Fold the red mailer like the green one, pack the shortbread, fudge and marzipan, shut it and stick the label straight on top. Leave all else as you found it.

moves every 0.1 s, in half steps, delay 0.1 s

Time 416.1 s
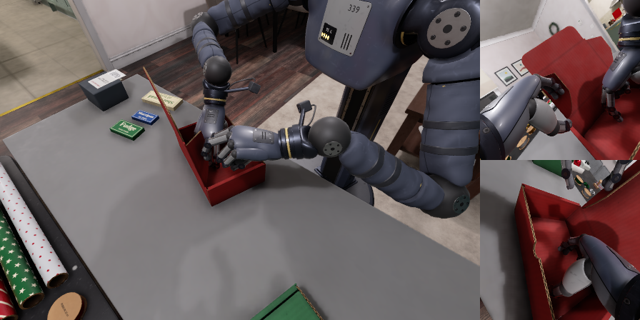C549 R482625370499600499477499403077t515501625i523593625m506593626r490540566l478539560e471577474 L491595336438578507578563493053t515487624i524418625m506420625r490460566l479461560e612611319

L541502454501520491500i499501500
L548500473497516485500
Rm501507500 L561500494494514478500i500502500
L574502513493512473500
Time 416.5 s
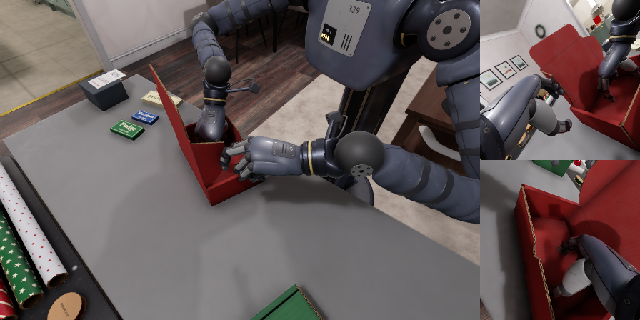C549 R482625370499600499477499403077t515501625i523593625m506593626r490540566l478539560e471577474 L503595330448584513582554481052t515487624i524419626m506420625r490460566l479461560e623595306

Rt501501499 L563504516493508477500
L532504509495504488500
L508504502
hold
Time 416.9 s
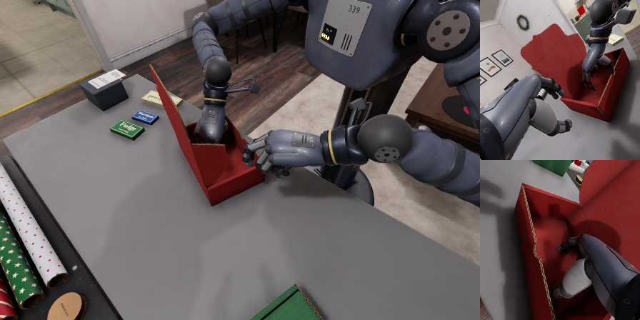C549 R482625370499600499477499403079t515500624i523593625m507595625r490540566l478539560e471577474 L511595332457590511587544476052t515487624i524420626m506420625r490460566l479461560e628589303

Rm501504501
Rt501502501
Rm500503501
L499506497
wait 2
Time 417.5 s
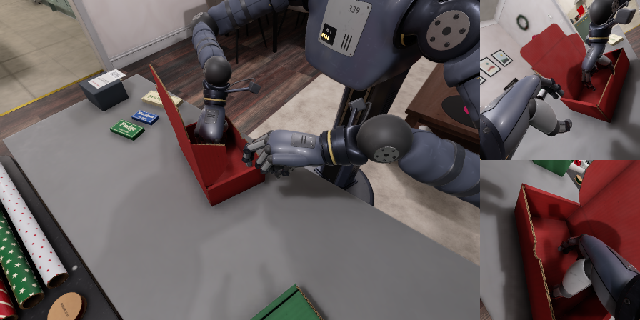C549 R482625370499600499477499403079t515500624i523593625m506595625r490540566l478539560e471577474 L511596332458590511587544476052t515487624i524420626m506420625r490460566l479461560e628589303

Rm500503501
hold
R502518504t501505500i500496500m500498501 L501502498
R502500504t500512500i500487500m500488501
R504474505e491480492
R509444505t500505500i500495500m500488500e487466490
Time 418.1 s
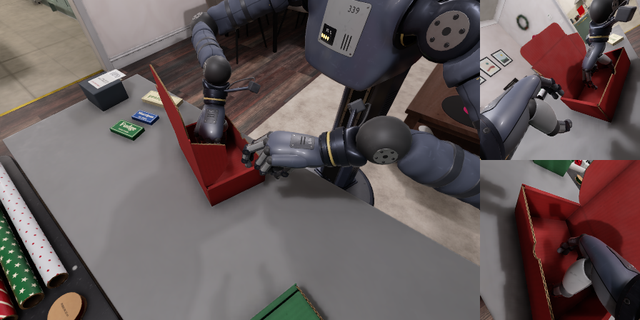C549 R482623370500600500477500403060t515510624i523583625m506586626r490540566l478539560e471576474 L511596332458590511587544476052t515487624i524420626m506420625r490460566l479461560e628589303

R512424507t500504500i500498500
R514416513t500509500i500494500m500496499r500500499l500500499
R508418518498498499500t500501500i500498500m500499500r501500500l501500500 L502504504501500498500
R487442539494488499500t500506499i500496500m500496499l501500499 L490506524499502490500
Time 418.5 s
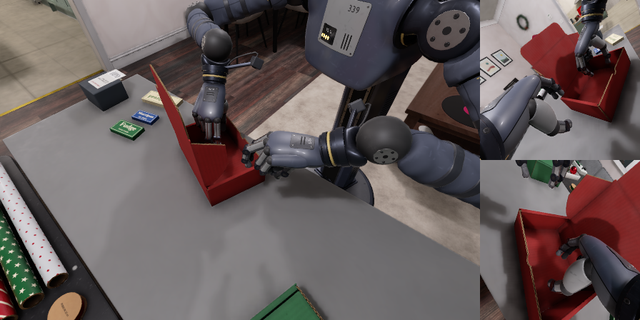C549 R484605373500600499478499403048t515516624i523578625m506580625r490540565l478539559e468567475 L511596332458590511587543476052t515487624i524420626m506420625r490460566l479461560e627589303

R465468563490478497500t500497500i500502500m500501500r500500501l501500500 L479506552494504483500
R448484581487472495500t500498500m500501500 L472504567492504479500
R440490588484470495500 L472506567491504476500
R438492587484468495500 L473506563492504474500
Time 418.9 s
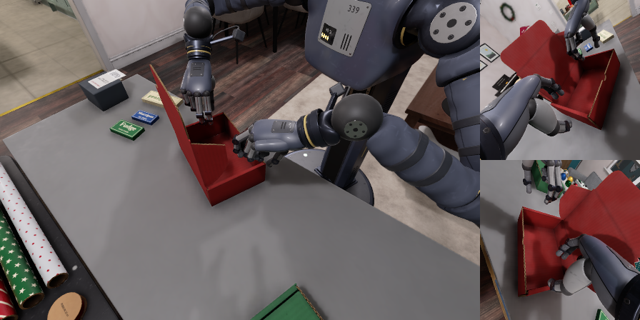C549 R473599388504599490497490401051t515514624i523580625m506580625r490540566l479539559e473563498 L506597344473596508592528472052t515487624i524420626m506420625r490460566l479461560e607594303

R441492586485468494500 L473506563494502475500
R441492586485468494500 L473508563492502477500
R439492585484468495500 L473508563492504477500
R438492570484468495500 L474510552493504480500
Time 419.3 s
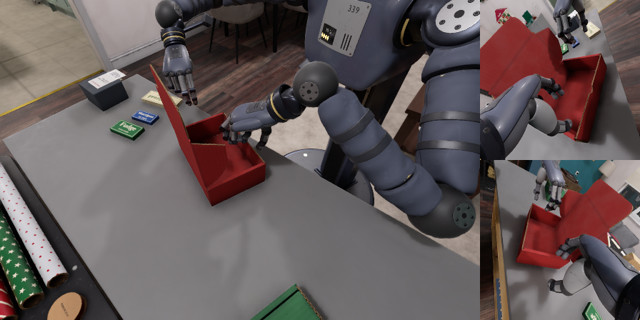C549 R459597407511597480519479404051t515514624i523580625m506580625r490540566l479539559e480562513 L500599358491600503594509468052t515487624i524420626m506420625r490460566l479461560e582595307

R436492551485472494500 L473514538495502485500
R431492511489476491500e463518432 L470522515498502492500
R425494475494482490500 L468526500499502495500
R422494455496484491500 L468528488
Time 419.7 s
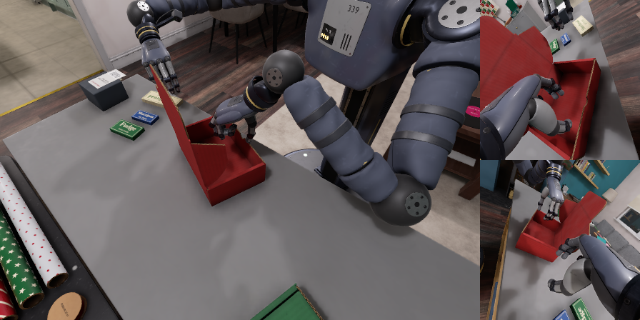C549 R443595410521594474534468411051t515514624i523580625m506580625r490540566l479539559e476564503 L493603362500600500594500467052t515487624i524420626m506420625r490460566l479461560e572595311

R426496452496486491500 L470528485
R457496451498490492500 L483520490
R490498450499494495500
R516500449499496497500
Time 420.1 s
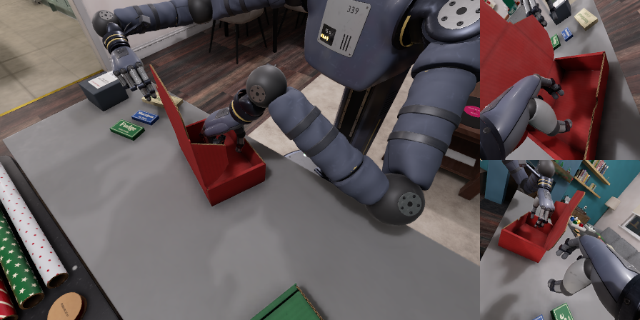C549 R432594399530592474538463415051t515514624i523580625m506580625r490540566l479539559e469565482 L488607360500600500594500467052t515487624i524420626m506420625r490460566l479461560e571596312

R529500450
R524502467500500500500e494498459 L502500501
R511502490
hold
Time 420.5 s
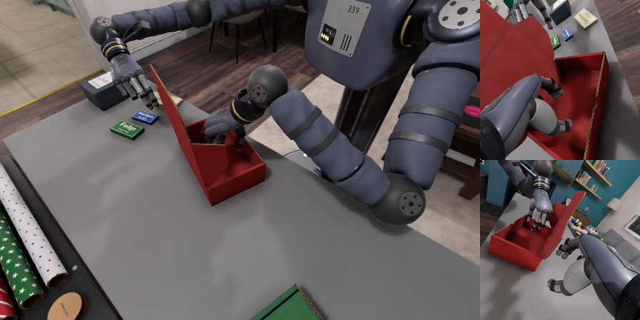C549 R436594392531591474539463416051t515514624i523580625m506580625r490540566l479539559e468565479 L488607359500600500594500467052t515487624i524420626m506420625r490460566l479461560e571596312

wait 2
R504500500
L503500502
R504500500
L502500504
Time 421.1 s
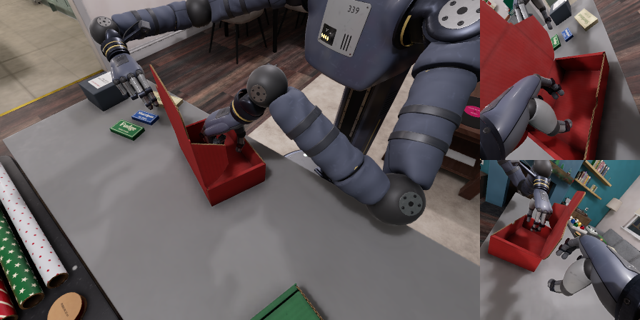C549 R436594392531591474539463416051t515514624i523580625m506580625r490540566l479539559e468565479 L489606360500600500594500467052t515487624i524420626m506420625r490460566l479461560e571596312

L503500502
hold
hold
L502534501
L500566500
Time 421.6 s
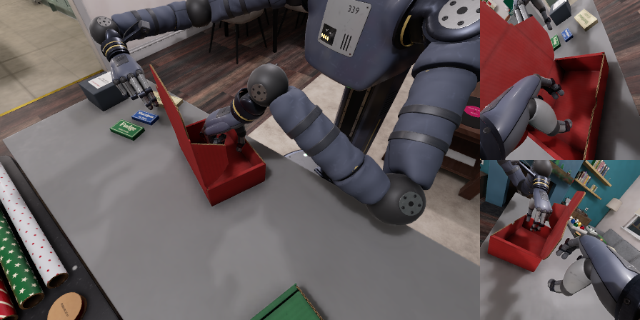C549 R436594392531591474539463416051t515514624i523580625m506580625r490540566l479539559e468565479 L489609360500600500594500466052t515487624i524420626m506420625r490460566l479461560e572597312

L500576500
R508500502498502499500 L500572500
R523502511497508501500 L502560501
R538502522495516501500 L502546501
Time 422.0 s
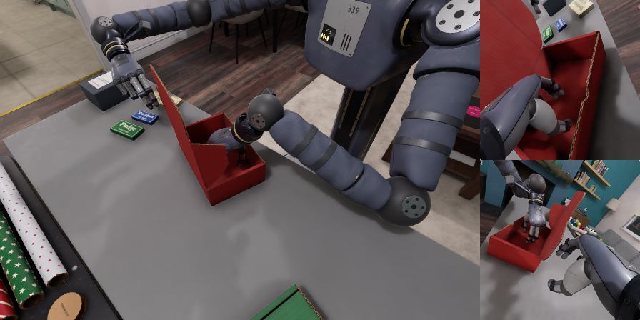C549 R438594392530591472537462415051t515514624i523580625m506580625r490540566l479539559e469566482 L488624359500600500594500467052t515487624i524420626m506420625r490460566l479461560e578602314

R546502524490526501500 L502524504
R546504520488532500500 L503522502i500499500
R544506512490534501500i501501500 Lt501499501
R546506504489536503500e529500561 L504522500
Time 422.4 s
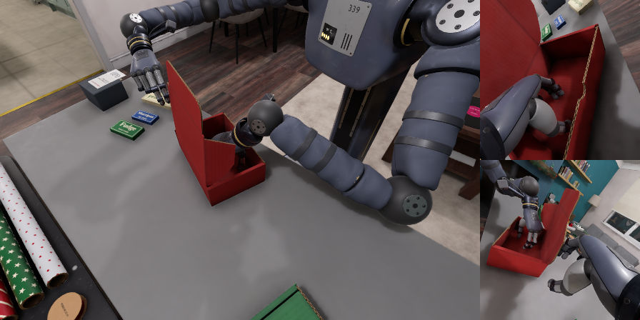C549 R447594396521589460517456412051t515514624i523579625m506580625r490540566l479539559e477569502 L488625360499600500594501467052t514488624i524421625m506421625r490460566l479461560e579602315

R548506498488536505500
R547506495488534505500 Lt502498500i500498500
R545506487491534504500i502503500 Li500497500m500498500
R543508481491532504500 Lt502497500
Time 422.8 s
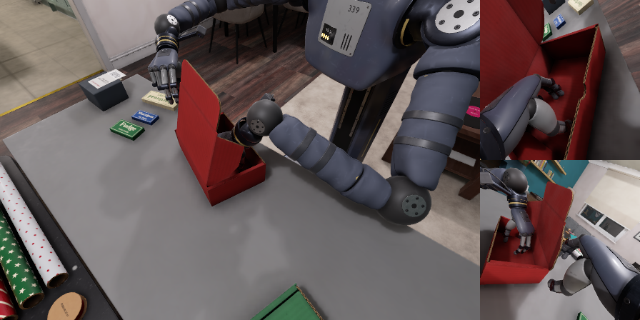C549 R456594395505586449494449414051t515513624i522578625m506580625r490540566l479539559e484565516 L488625360500600499594500466052t514488624i524421625m506421625r490460566l479461560e578602315

R534506481493524505500i503504501e493484496 Lt502497501m500497501
R530508480496516502500 Li500497501
R529508478496512502500i504504501 Lt503496501i500496501
R529508478498512503500
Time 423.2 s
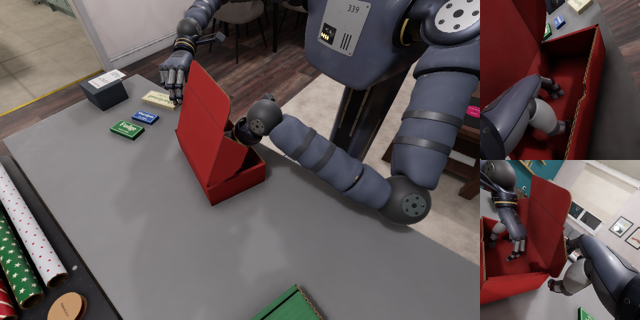C549 R459594392493583444482444419053t515513624i521582626m506580625r490540566l479539559e485562518 L488624360500600499594500466053t514488625i524421625m506420625r490460566l479461560e578602315

R531510474498516503500
R533512468495520504500i505499500e505592464 Lt503495500
R530512464494524506500i506495500
R521514464496528507500i505493500
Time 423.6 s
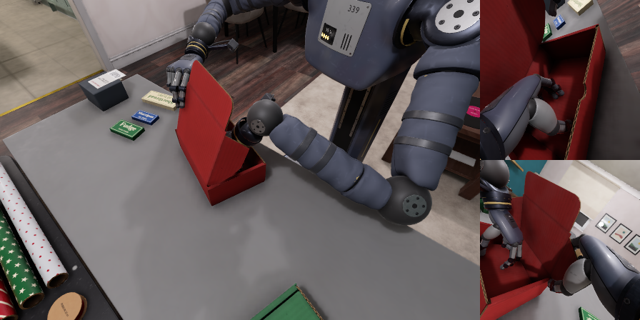C549 R462594388482580442470440426055t515513624i523586625m506580625r490539566l479539559e488577514 L488624360499600500594500466053t514488625i524421625m506420625r490460566l479461560e579602315

R521514457497530510500i504493500 Li500495500
R516516449498526511500i503493500 Lt504494500
R512520447502518508500r501501502 Li502492501
R510524455508508507500i502494500l500500501 Lt503494500i503491501m501498501
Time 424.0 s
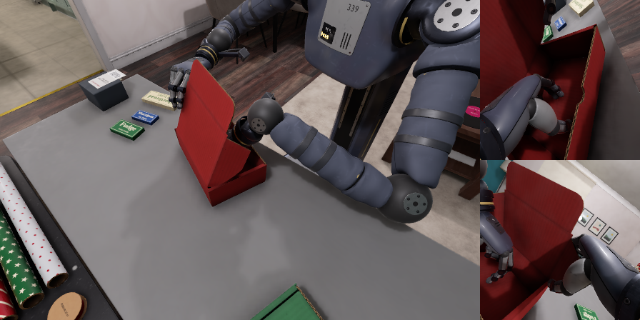C549 R462592383469575441459434437053t515513624i525582625m506580625r489538560l478539559e492593505 L487623360497600499594502467049t516486625i522424625m506420625r490460566l479461560e579602314

R509530468i501494500 L508532498i503490501
R515528497513492505500r501503506 Li504491501
R522524526514486504500r501503506 Lt502497500i503493501
R511518541513482505500i501494500r501504506 Lt501498500
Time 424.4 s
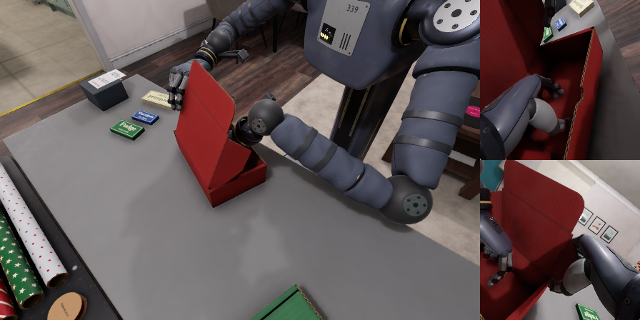C549 R462594386474577442461436434053t515513624i525581625m506580625r490538564l478539560e492589510 L488624360498600500594502466053t516485625i525415626m508418625r490460566l479461560e579602314

R498510547513480505500 L506526497t501499500i500501500m499500501
R501510558518484501500i500491500r500502502 Lt499498500i498500500m498502501
R517506566520486498500i499486500r499500499 L504528498t499495499i498504499m498506500r500500498l500500498
R542504562525490496500i499479500r499499498 L503528499499500495500t499489498i498506499m498508499r500500497
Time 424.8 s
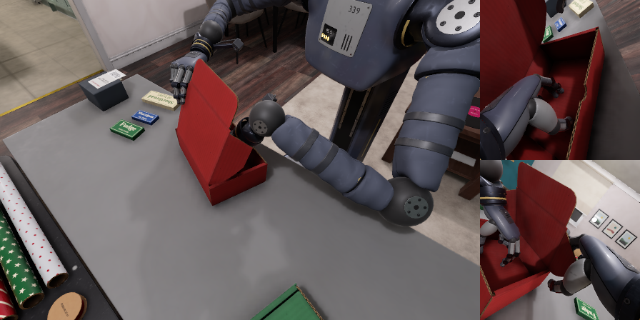C549 R463594397482583447469444423059t515513624i523593625m506580625r490541568l479539560e491569522 L488624360498600500594502466052t517484624i525415626m507418624r490460566l479460559e579603315

R561496545529494494500i501476500 Lt499487498r500500497l501500497
R560472508525506494500i503473499 Lt499492499r500500497
R550446474517518494500i504474498e444532426 L507526492t499499500i499502501m500500501r500500497l501499498
R541424450513526494500i504489498e415542379 L503522490t496504501m500498501r500500497l500500498
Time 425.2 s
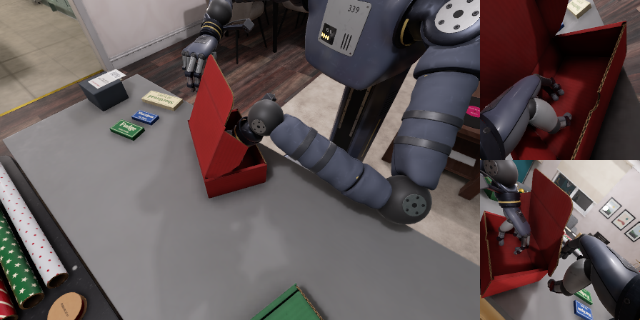C549 R473587402483591462460458418046t515512624i522566624m506580625r490540566l478539560e488565521 L488625361499600501594501465038t519476623i524421625m506425624r490460562l479460556e579603315

R533416438512532495500i503500500e401532336 L503522488t496505501i499499500r500500497l500500498
R530412432510532494500t504505500i503506501 Lt496505501i499497501m500498501r500499498l500499498
R525410425508532493500t508509501i503509502e420464310 Lt496505501m500498501r500499500l500499500
R513412422509532496500t504504500i502511502e444436317 L503522495498498496500t497507501m500497500r500498505l500501506
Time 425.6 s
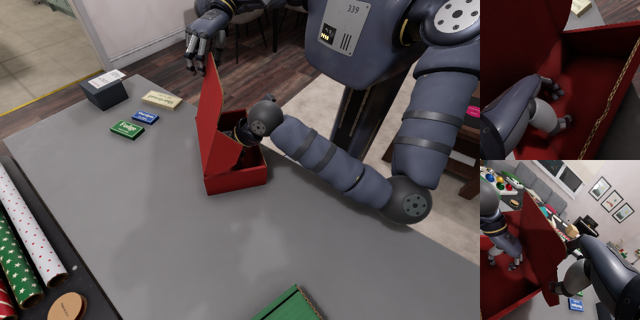C549 R479568389479594473440466428047t515513624i525569624m506580625r490540566l478539560e469565485 L488625360499600501594501465043t519479623i524420625m506422625r490459559l479459554e579602315

R505420431506530497500t501500500i500510501e470426348 L505522496t495509501m500497500r500500507
R504452458504518498500t499499500i499508500e489450415 Lt494511501m500497501
Ri498504500e499482478 Lt494512501r500500502
L502522497t494513501r500501501
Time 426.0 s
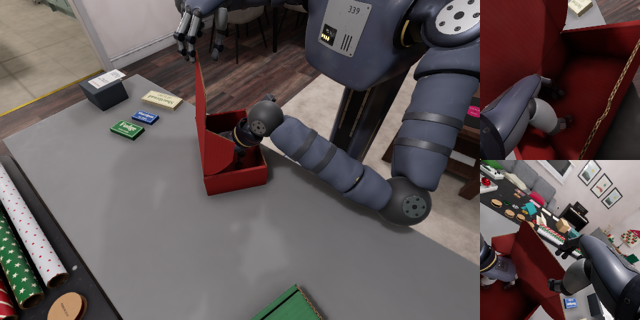C549 R480557379477595479430469436052t515513624i525580625m506580625r490540566l478539560e465553464 L488625360499600501594501466047t517482624i524420626m506419625r490459566l478461560e579603315

Lt494512501
L505522496t495511500
R500502496 Lt495509500
R509494508504494498500t500506500i500492500m500492500e499488518 Lt496508500
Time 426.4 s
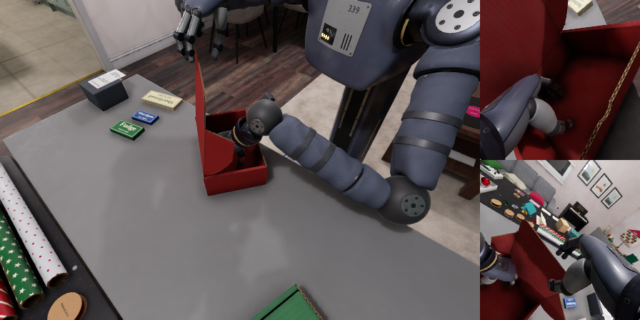C549 R480557380477595479430469436052t515513624i524580625m506580625r490540566l478539560e465553465 L488624360500600500594501466053t514489624i524421626m506420625r490460567l478461560e578602315

R527478530508484493500i500490500m500490500e497468537 Lt497506500
R531482546511474490500i500495500m500495500e500484556 Lt498504500i499498499
R522508550511468490500t500504500i500496500m500496500e506516573 Lt499503500
R513532549509464492500t500504500 Lt500502500
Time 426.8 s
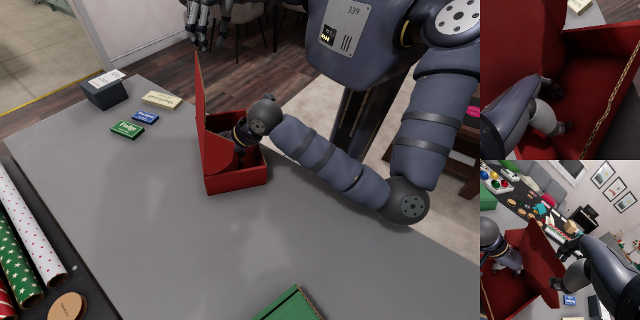C549 R485555389486597482441477423038t515519625i524572625m506572625r490540566l478539560e465549476 L488625360500600500594500466056t513491624i523419625m506420625r490460567l478461560e578602315

R510542550508464493500t500504500 Lt500501500
R511548545507464495500t500506499i499496499m500497499r500500499l500500499e525556577 Li501501501
R511554537507464495500t500502500i499500500m500499500 Lt500499501m500498501
R511562525506466497500i500501500l501500500 L505522496t501499501
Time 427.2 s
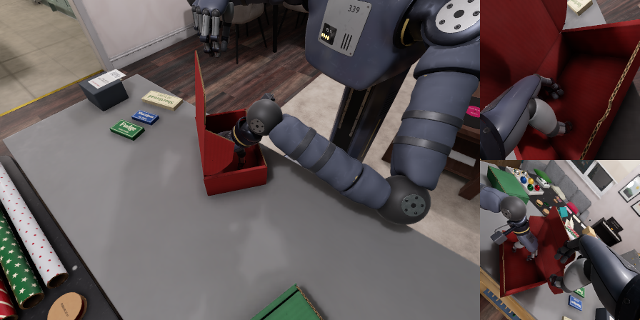C549 R488565399494599485464484408029t515525624i523568625m506569625r490540566l478539559e470558494 L488625360500600500594500466056t513491624i524419625m507420625r490460567l478461560e578602315

R513568514505468499500m500501500 Lt501498501
R514574504504466500500m500501500 Lt501498500
R514584496503466499500 Lt501497500i500502500
R513590494503466499500
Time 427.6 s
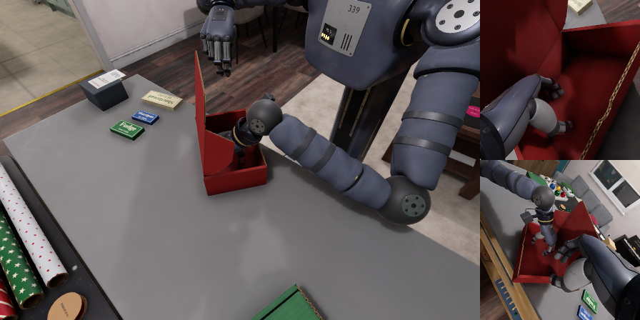C549 R491581400498599488489487401031t515524624i524570625m506570625r490540566l479539559e476566503 L488624360500600500594500466056t514490625i524418626m507419625r490460567l478461560e578602315

R513590494503466499500 Lt501496500
R513586494503468499500 Lt502495500i499503500
R510580494503472499500 Lm499499501
R506570497500480500500 Lt502494500
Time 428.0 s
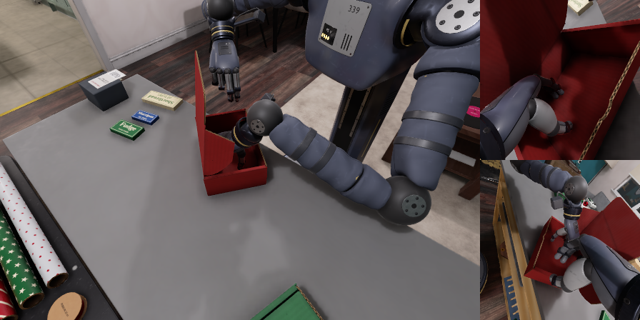C549 R494600399501599490513490401031t515524625i524570625m506570625r490540566l479539559e480574506 L488624360500600500594500466056t514490625i524418626m507419625r490460567l478461560e578602315

R502560497500490500500
R498554499 Lt502493499i500504499
R498550499 Lm499500500
R498538499500500500500 Lt503492500
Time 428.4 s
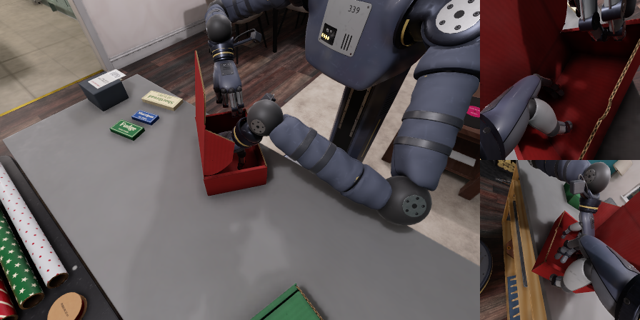C549 R494611399502599490517490402031t515524625i524570625m506570625r490540566l479539559e483578507 L488625360499600500594500466054t514490624i524422625m506418625r490460567l478461560e578602315

R498518499 Lt503492500i500499500m499501501
Lt503491500i500498501
Lt503491500
Lt503490500i500497501
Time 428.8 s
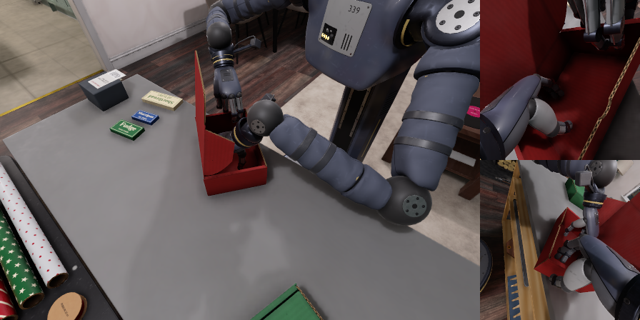C549 R494613399501599489517489402031t515524625i524570625m506570625r490540566l479539559e483579507 L488625360499600500594500466052t515488624i524422625m506418625r490460567l478461560e578602315

Lm499502501
Li500496500
R497506501
R496506500 Li500496500
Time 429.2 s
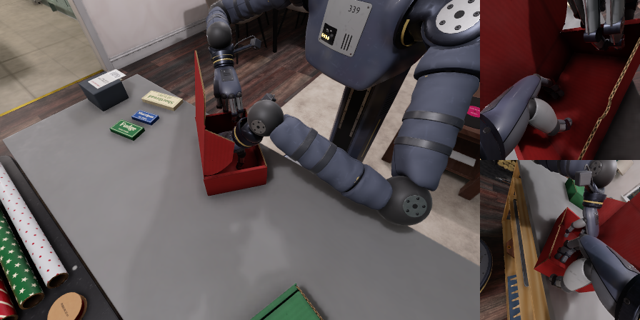C549 R494613399501599489517489402031t515524625i524570625m506570625r490540566l479539559e484579508 L488624360499600500594501466049t516484624i524419625m506419625r490460567l478461560e579602315

Lt501496500i500499500
Lt501497501i500501500m500502501
Lt501499501
Rt500503500i500498500m500498500
Rt500506500i500495500m500495500 Lt500500501i500501500
Lt500501500m500501500
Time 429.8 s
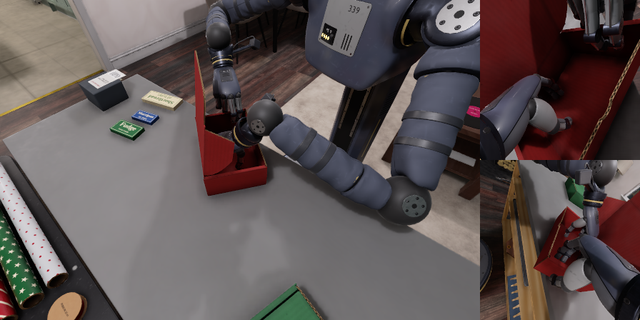C549 R493614399501599489517489402029t515525625i524569625m506569625r490540566l479539559e484579508 L488624360499600500594500466048t516483625i524419625m506420626r490460567l478461560e578602315

Rt500505500i500495500m500495500
Rt500504500i500495500m500495500 Lt499502500
Rt500504500i500495500m500495500 Lt499503500
Rt500505500i500495500m500495500
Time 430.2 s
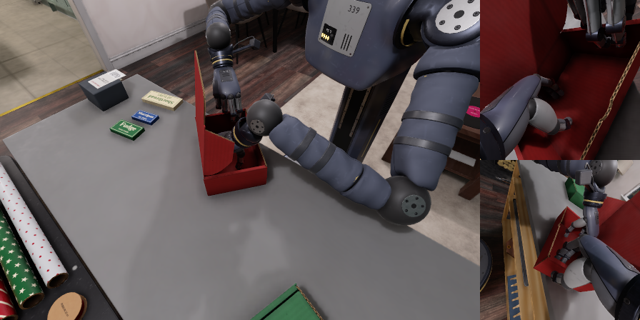C549 R493614399502599489517489402016t515532625i524562625m506562625r490540566l479539559e484579508 L488624360500600500594500466048t516483624i524420625m506420625r490460567l478461560e578602315

Rt500505500i500495500m500495500 Lt498504500
Rt500505500i500495500m500495500
Rt500505500m500501500 Lt498505500
Rt501508497i499496498m500496498
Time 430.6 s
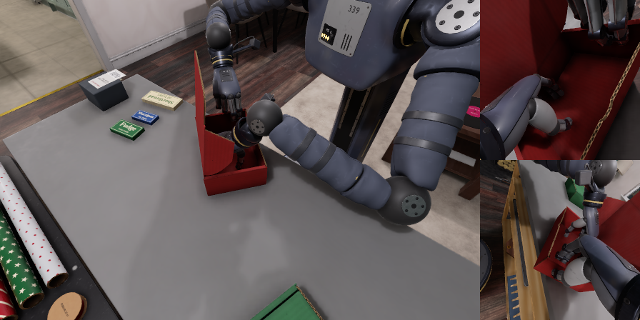C549 R493614399501599489517489402007t515536625i524558626m506558626r490540566l479539559e483579508 L488625360499600500594501466049t516484624i523420625m506420625r490460567l478461560e578602315

Rt502518492i498491496m499491495r500500497l500500498 Lt498506501
Rt503527487i497486494m499485493 Lt497506501
Rr500500497l501500497 Li501499500
Rr500500497 Lt497507501m500499500
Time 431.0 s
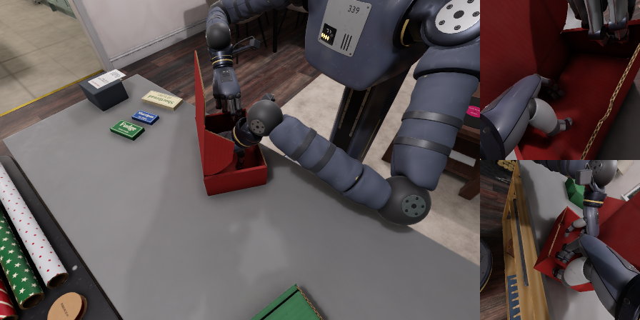C549 R493614399502599489517489402004t515538624i524557625m506558625r490540563l479539557e484579508 L488624360500600500594500466049t516484624i524420625m506420625r490460567l478461560e578602315

Rl501501498 L507518500500500500500
Rr500500497l500500498 L507510500t497508500
L504504500499502502500t497509500
Rr500501497l500500498 L503496502t497509500i499500500
R497502498500498500500 L502494501t498506500
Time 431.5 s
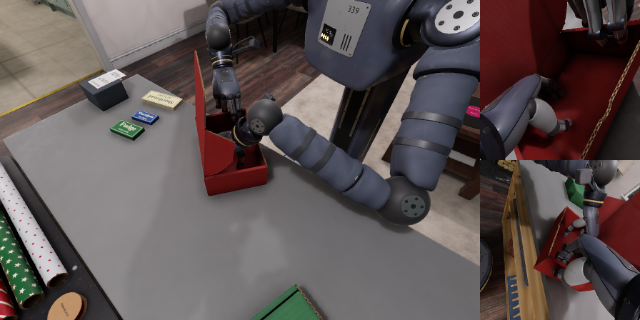C549 R493614399502599490517489402004t515538624i524557625m506558625r490540560l479539554e484579508 L488624360500600499594500466055t514489624i524419625m506420625r490460567l478461560e578602315

R490502497500494500500r500501498l500501498 L498496499t501499500
R480502495500488500500 L491500495500498500500t502495500
R470502492500484500500r500501498l500501498 L489500491
R461502487500482500500 L485500489t501496500
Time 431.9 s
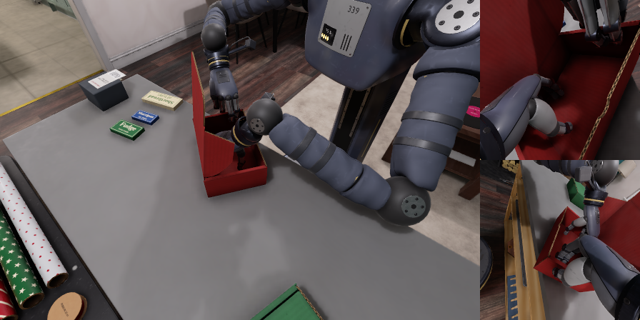C549 R489614398503599490524490403004t515538624i524557625m506557625r490541557l478541552e482579505 L487624359499600499594500466055t514489624i523419625m506420625r490460567l478461560e577602315

R458502485500478500500 L484500488500498500500
R458502485499478502500r499502499l500501500 L484502488
R460502486500480500500 L485502489
R468500488500484500500 L489502491500498500500
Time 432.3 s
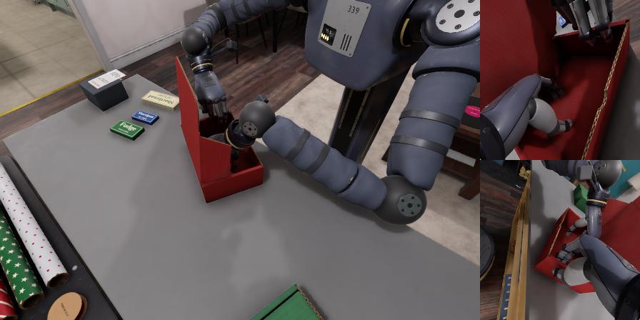C549 R480614395504599490539489408004t516538624i524557625m506557625r490543556l478542551e479579499 L483624356500600499594500467052t514487624i523419625m506420625r490460567l478461560e575601315

R478500490500488500500 L492502493
R490502494500494500500 L497512498
L500524500
R503502502499500502500 L503522502
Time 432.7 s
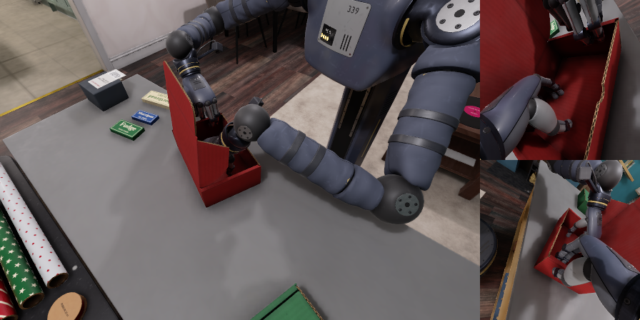C549 R476614393505599491546489412004t516538624i524557625m506557625r490543556l478542551e478580495 L481624355500600500595500468053t514487624i523419625m506420625r490460567l478461560e574601315

hold
L504522500t501499500
hold
Rt502522491i498488496m499489495 Lt501498500
R502500501t501509497i499495498m500495498 Li501500500
Rt500499500i500501500m500501500
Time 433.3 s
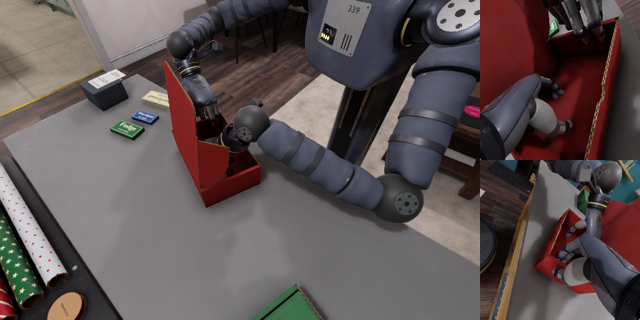C549 R476614393504599490546489412005t515537624i524557625m507557625r490543556l478542551e478580495 L481625355499600500595500468053t515488624i524420625m506420625r490460567l478461560e574601315

Rt500498500i500502500m500502500 Lt501497501
Rt500498500i500503500m500503500
Rt500497500i500504500m500504500 Lm500500501
Rt500490500i500510500m500509500r500498504l501498502
Rt500482500i500517500m500517500r500499503l500499503 Lt501497500
